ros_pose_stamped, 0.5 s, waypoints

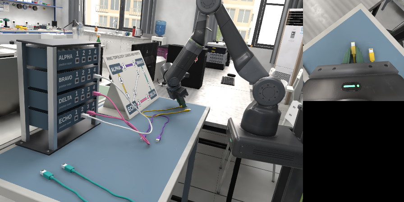R 401 -231 18, -39 -42 -82, -73 68 0, 14. Camera 374 1061 414, 15 -94 -29, -98 -18 11
pose: {position: {x: 0.4015, y: -0.2311, z: 0.0180}, orientation: {x: 0.381, y: -0.875, z: 0.119, w: 0.275}}
gripper: {position: 0.0136}

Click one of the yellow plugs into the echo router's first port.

pose: {position: {x: 0.4032, y: -0.2268, z: 0.0541}, orientation: {x: 0.387, y: -0.871, z: 0.120, w: 0.276}}
gripper: {position: 0.0004}
